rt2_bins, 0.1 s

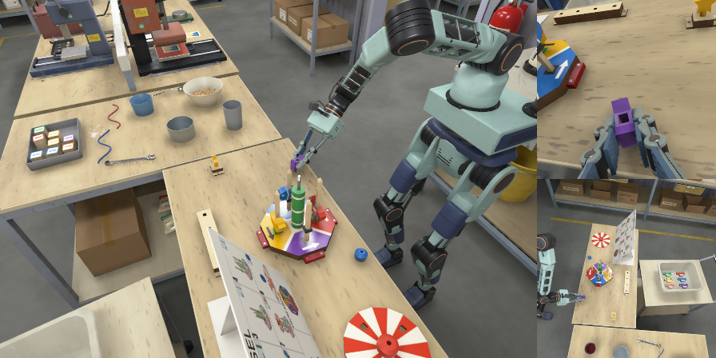R 542 -129 35, 73 25 -64, 32 -95 0, 18. Base. Camera 921 620 743, -25 -69 -68, -93 37 -3

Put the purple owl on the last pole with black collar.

0 128 128 133 128 128 128 241 128 128 128
